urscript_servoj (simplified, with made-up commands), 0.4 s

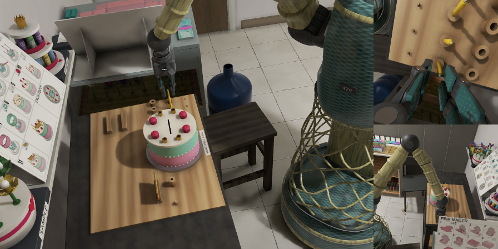R joints 149 10 -46 122 30 -33 60, 469 -605 65, 1 0 -100, 76 -65 0, 23. Torso joints 521. Camera 1337 366 1104, -50 -52 -69, -64 76 -11
servoj([2.6001, 0.1818, -0.8039, 2.1218, 0.5202, -0.5698, 1.0457])
rq_move(202)
set_torso([0.521])

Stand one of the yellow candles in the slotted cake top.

servoj([2.6005, 0.1816, -0.8046, 2.1207, 0.5197, -0.5716, 1.0458])
rq_move(255)
